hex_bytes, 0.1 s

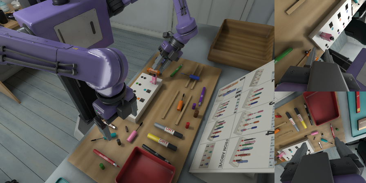R -81 423 259, 0 100 0, -67 0 -74, 94. L 60 522 608, -57 79 -21, -79 -60 -11, 30. Base. Camera 610, -6 74 67, 100 7 0

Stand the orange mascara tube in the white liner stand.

8008008008008008000007D47D381082E715651AF0800800800
